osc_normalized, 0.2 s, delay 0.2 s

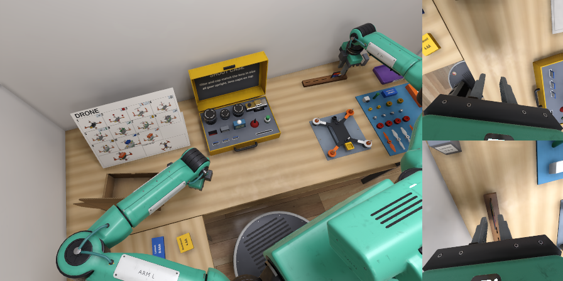R 625 -652 77, 0 0 -100, -94 33 0, 23. L 462 195 152, 0 0 -100, 70 -71 0, 32. Base. Camera 189 226 1097, 39 -14 -91, -49 -87 -8

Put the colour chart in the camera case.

[-0.006, -0.004, -0.051, 0.000, 0.000, 0.000, 0.58, 0.000, 0.000, 0.000, 0.000, 0.000, 0.000, 0.42, 0.000, 0.000, 0.000]
